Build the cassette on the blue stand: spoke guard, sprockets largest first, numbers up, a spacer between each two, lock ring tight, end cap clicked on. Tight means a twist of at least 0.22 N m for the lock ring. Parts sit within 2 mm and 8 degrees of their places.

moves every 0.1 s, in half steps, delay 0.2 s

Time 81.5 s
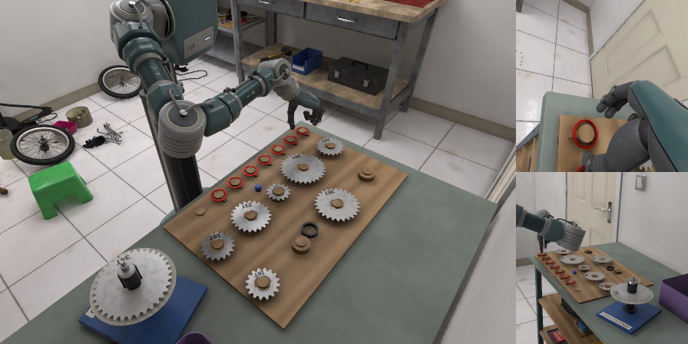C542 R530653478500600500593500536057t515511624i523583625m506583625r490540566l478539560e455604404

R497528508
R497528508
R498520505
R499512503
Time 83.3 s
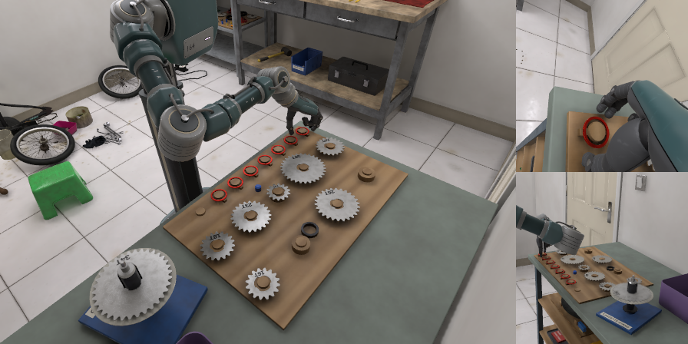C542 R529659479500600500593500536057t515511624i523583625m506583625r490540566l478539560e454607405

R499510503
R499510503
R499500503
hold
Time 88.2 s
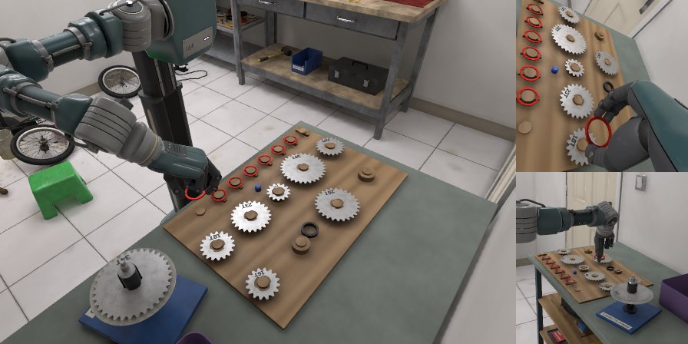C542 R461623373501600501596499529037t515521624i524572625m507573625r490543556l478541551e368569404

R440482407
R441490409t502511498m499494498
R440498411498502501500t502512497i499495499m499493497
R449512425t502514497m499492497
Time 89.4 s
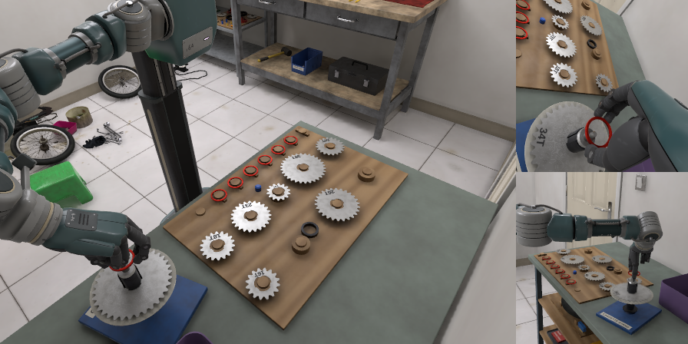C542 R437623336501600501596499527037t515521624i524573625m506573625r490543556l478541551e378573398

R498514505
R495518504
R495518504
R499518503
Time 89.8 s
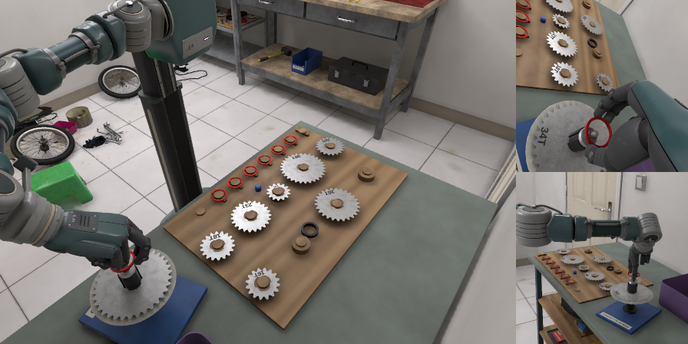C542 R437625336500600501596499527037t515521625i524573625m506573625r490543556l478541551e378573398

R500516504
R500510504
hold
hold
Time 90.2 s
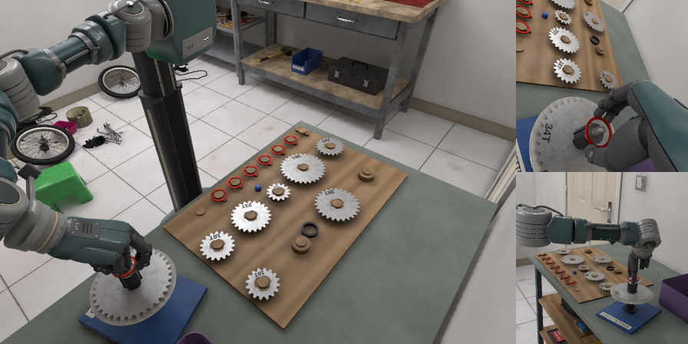C542 R436629336500600501596499527037t515521625i524573625m506573625r490543556l478541551e378574398

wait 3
R502502504
R502506504
R500508504
R499508503
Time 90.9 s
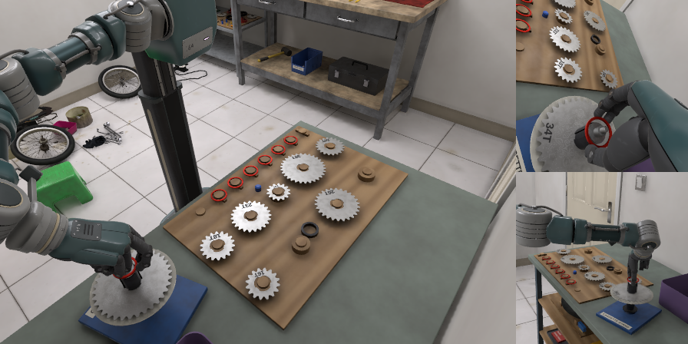C542 R436629336501600501596499527037t515521625i524573625m506573625r490543556l478541551e378574398

R499510503
R500510504
R500510504
R499508503
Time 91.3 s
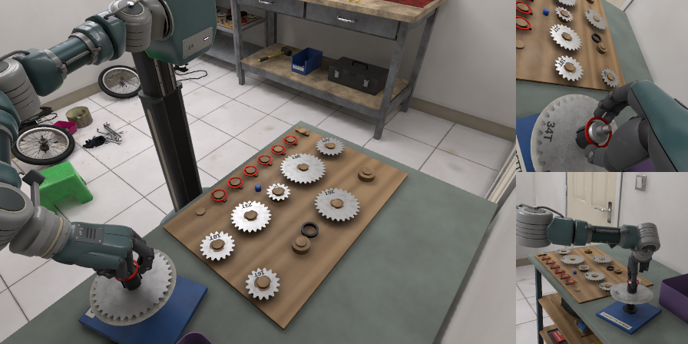C542 R436632336500600501596499527037t515521625i524573625m506573625r490543556l478541551e379574398

R499508503
R499508503
R500510504
R500510504
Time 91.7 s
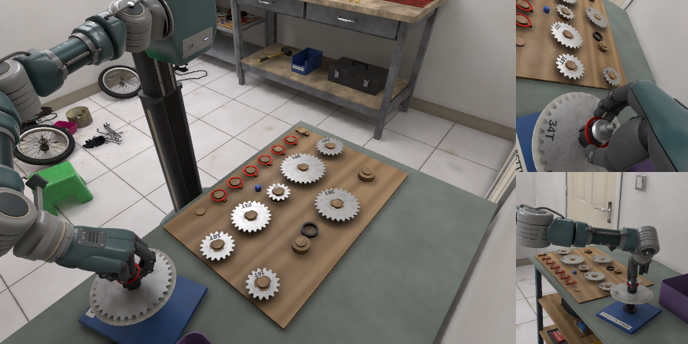C542 R437634336501600501596499527037t515521625i524573625m506573625r490543556l478541551e379574398

R500510504
R499508503
R499508503
R501508502
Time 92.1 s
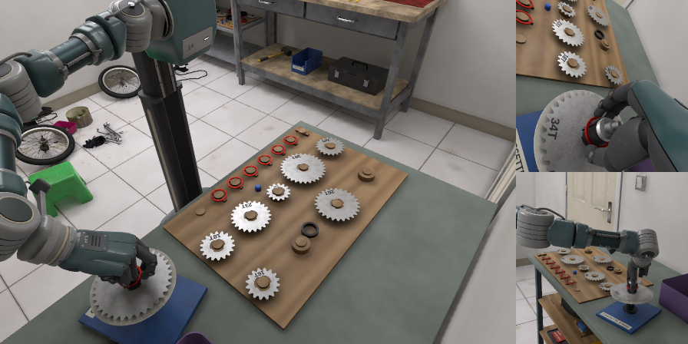C542 R436636336500600501596499527037t515521625i524573625m506573625r490543556l478541551e379575398

hold
R500500504
hold
hold
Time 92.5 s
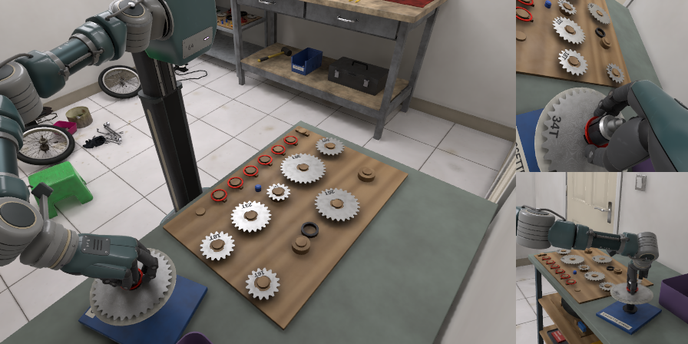C542 R436638336500600501596499527037t515521625i524573625m506573625r490543556l478541551e379575398

Rt499507499m501496499
Rt500502500i500499500m500499500
Rt500499500i500501500m500501500
Ri500502500m499501500
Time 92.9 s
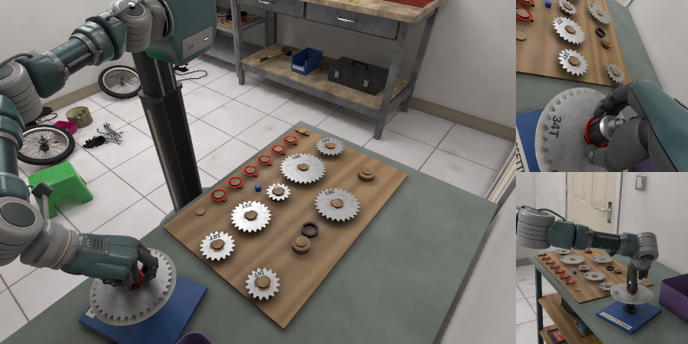C542 R436638336500600501596499527037t515521625i524573625m506573625r490543556l478541551e379575398

Rt500498500i500502500m500502500
Rt500498500i500503500m500502500
Rt500495500i500505500m500505500r500499501l500499501
Rm500503500r500498504l501498503
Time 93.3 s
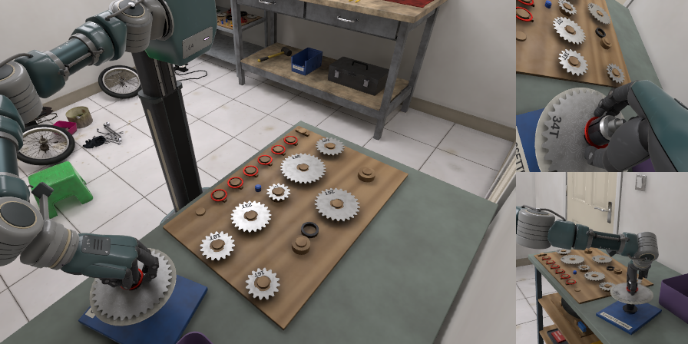C542 R436638336500600501596499527041t515519625i524574626m506575625r490543556l478541551e379575398

Rm500502500r500499503l501498505
Rr500499507
Rr500499505
Rr500499505l500500502
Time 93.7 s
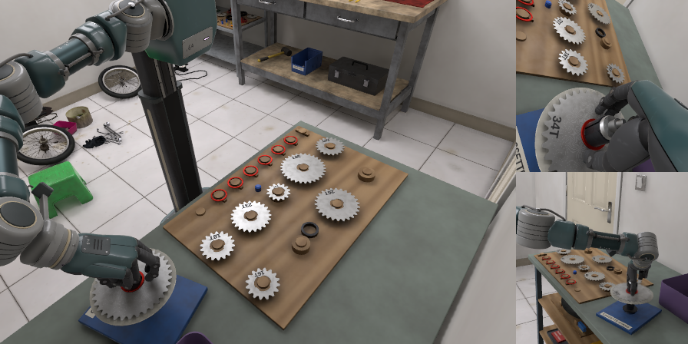C542 R436638336500600501596499527049t515515625i524579626m506579625r490541559l478540553e379575398

Rr500500502
Rr500500502l500500502
hold
R500496504l501500502
R500480504
R499460503
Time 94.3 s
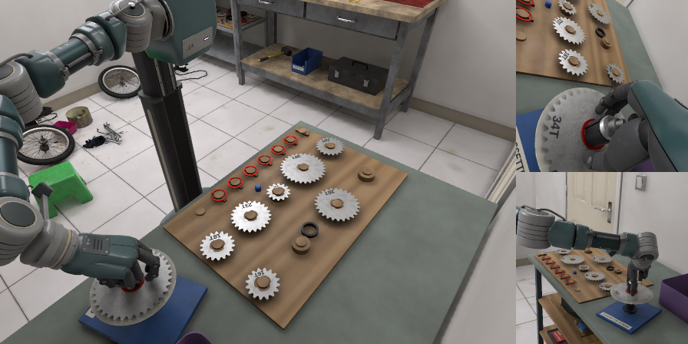C542 R436638336500600501596499527050t515514625i524579626m506579625r490540566l478539558e379575398

R497438504
R498428505
R498430505
R500444504
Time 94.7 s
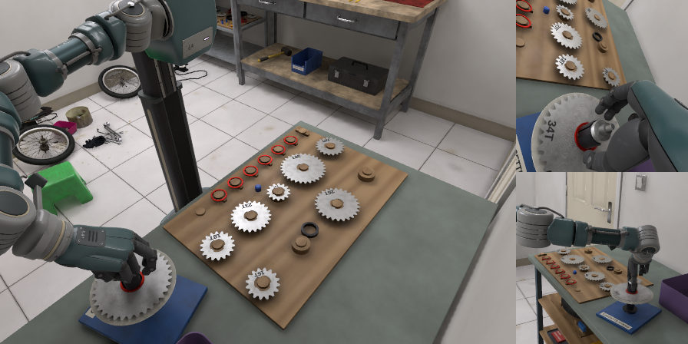C542 R437631336500600501596499527050t515514625i524579626m506579625r490540566l479539559e378574398

R499466503
hold
hold
hold
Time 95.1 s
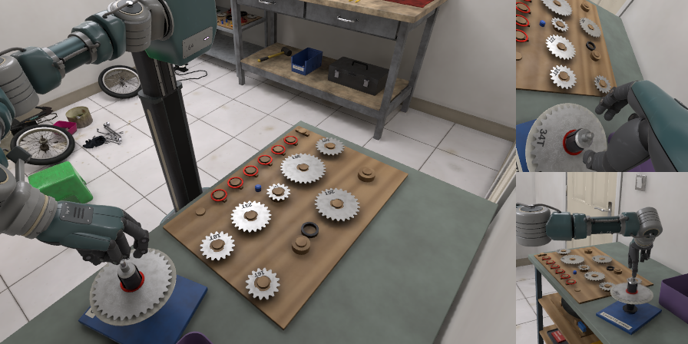C542 R436620336501600501596499527050t515514625i524579626m506579625r490540566l479539559e378573398

Ri500502500m500501500
Rt500494500i499508501m500505500r500499505l500500501
Rt500485501i498514501m500513501r499501525l501498514
Rt500478499i498521499m499521500r496527550l499509538
Rt500480498i498518498m498521500r497558548l493541546
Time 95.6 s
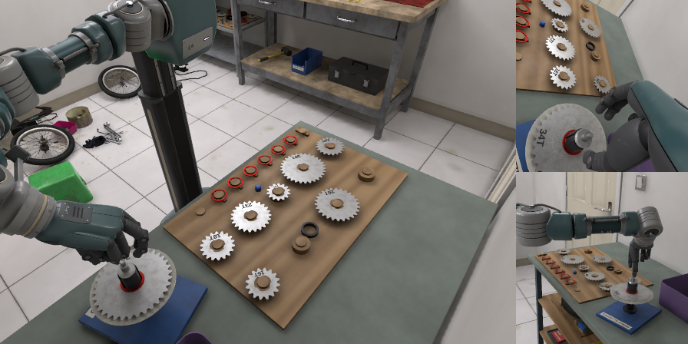C542 R436620336501600501596499527054t515513625i524582626m506581625r490540567l479539560e378573398

Rm498514499r499558527l492564527
Rr500540504l492553504
Rr501517498l499525494
Rr500508499l501508495
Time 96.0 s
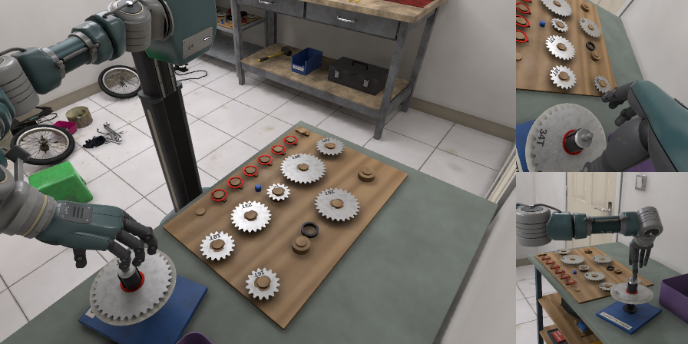C542 R436620336500600501596499527096t515489623i521605625m504604626r487589624l473577610e378573398

R511498515t500510502i500495501m500495500r500494500l501494503
R530496535t500516502i500489501m500489500r500488500l500489505
R551494555499500503500t500515501i500490500m500488500l500489504
R569494574499500507500t500510500i500494499m500488500r500489500l500488502
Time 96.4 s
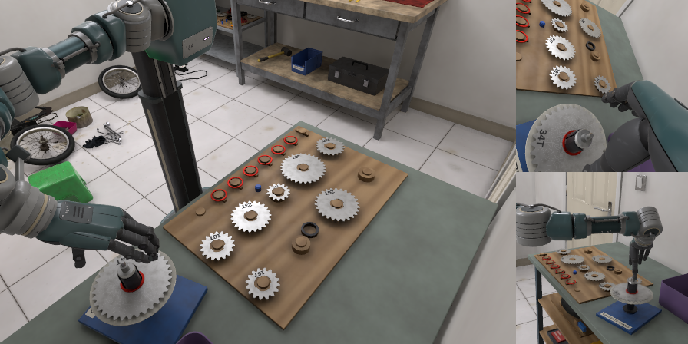C542 R437620337501600501596499527096t515490624i521602625m504605625r488604622l472599605e378573398

R578496585496500511500t500509500i500493499m500488500r500489500l500488500
R582502587493500514500t500511500i500490500m500488500r500489500l500489500
R581508585493500519500t500510500i500490500m500488500r500488500l500490500
R582514583493502519500t500509500i500489500m500488500r500488500l500488500
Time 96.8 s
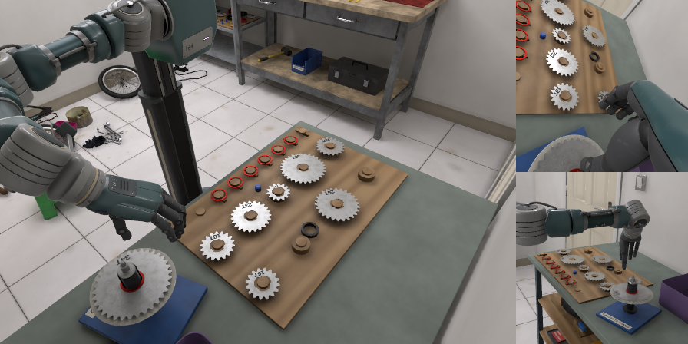C542 R448619348497600501596503527071t515506625i521591626m504591625r488590622l472584610e375571400

R584518582493502519500t500509500i500489500m500488500r500488500l500489500
R583522585494500520500t500510500i500488500m500488500r500487500l500495500e560518471
R581524585492500521500t500511500i500487500m500488500r500488500l500496500
R580522584492500521500t500511500m500494500r500494500
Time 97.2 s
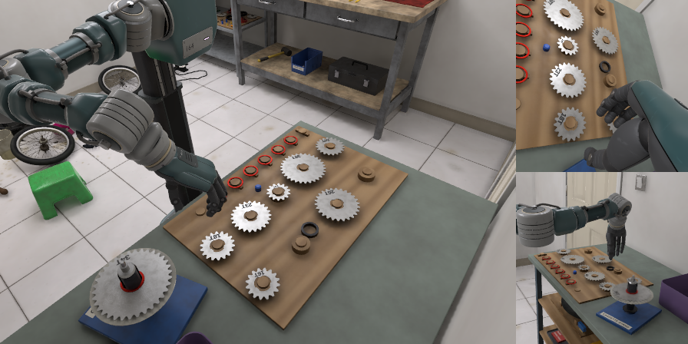C542 R467622367483598495595518526041t515519625i521576626m504573626r488573622l472567609e381574397

R580524584493502523500t500506500i500493500m500495500r500496500
R582524583492502524500t500501499i500497499m500498499
R583526585491500522500t501506498i500494499m500496499
R583524585492500521500t500502500i500499500m500499500e619516494
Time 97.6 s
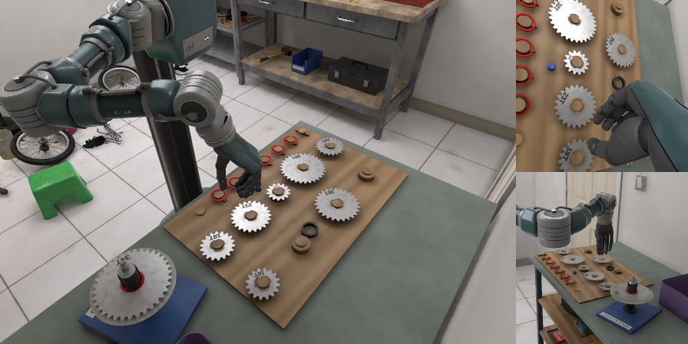C542 R484627384467594490591535525017t515531625i521563626m504563626r488562622l472563609e398579391

R580524584492500521500e623512503
R580524584491500522500e629514514
R580526584492500521500e632514526
R582524583492500521500
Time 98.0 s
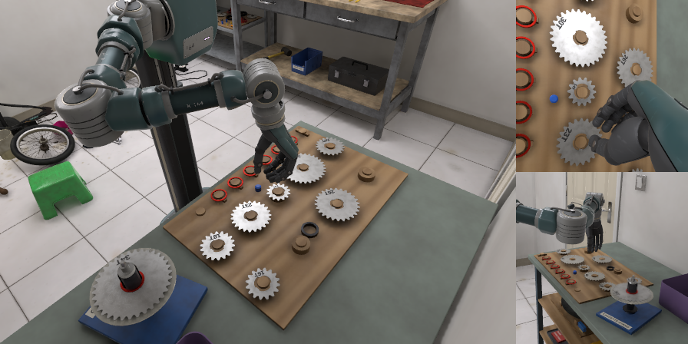C542 R501632401452586485584550522012t515534624i521560625m504560625r488561622l472563609e424583390

R580524584492500521500
R580526584492500521500
R580526584493500519500
R579526582494500516500
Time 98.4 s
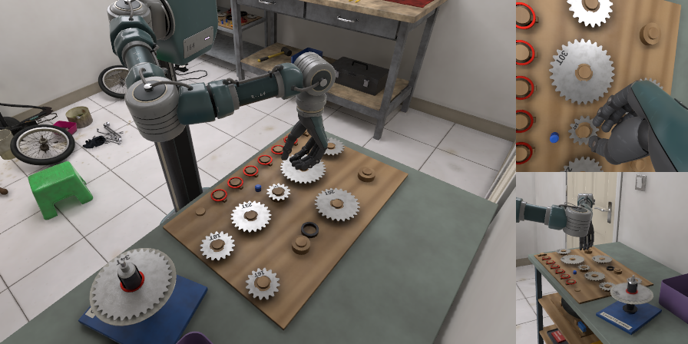C542 R517637418439576480574564519012t515533625i521560626m504560625r488561622l472563609e452586397

R569522575495500513500
R556518562496500511500
R538510542496500506500e547498551
R516504519e522492523
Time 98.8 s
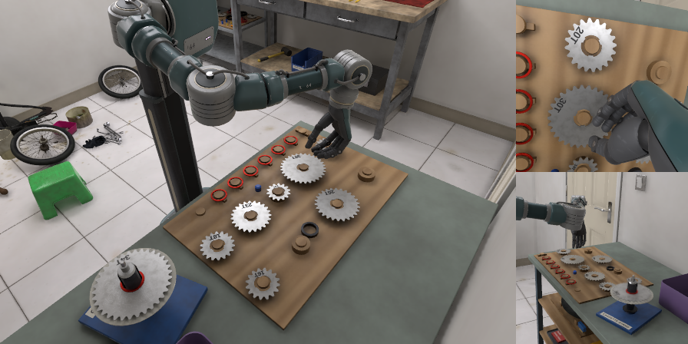C542 R533642434429567477565574515012t515533625i521560626m504560625r488561622l472563609e475588413

Re504496505
hold
hold
Rt511483500m500508499
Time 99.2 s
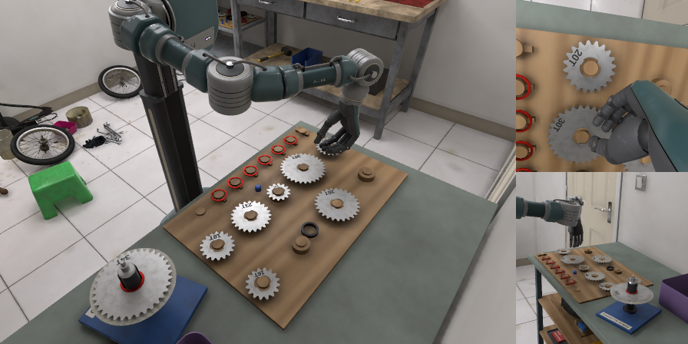C542 R538644439427564476563576514012t515533625i521560626m504560625r488561622l472563609e481587420

Rt512471500
Rt511466500m500509500
Rt505478500m500511501
Rt501485499m500512501
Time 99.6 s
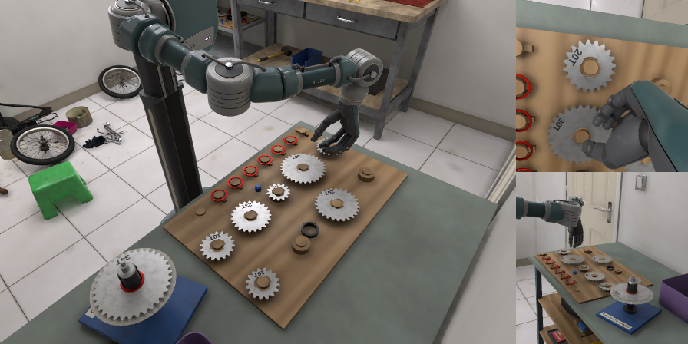C542 R538644439427564476563576514023t521525625i521560626m504564625r488561622l472563609e481587419

Rt499488497m500512501
Rm500511500
hold
hold
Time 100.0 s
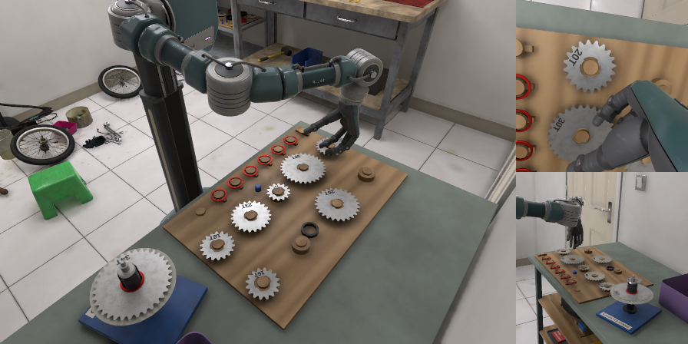C542 R538644439427565476563576514063t528492624i521560626m504580626r488561622l472563609e481587419

hold
R499522503
R499542503
R499548503
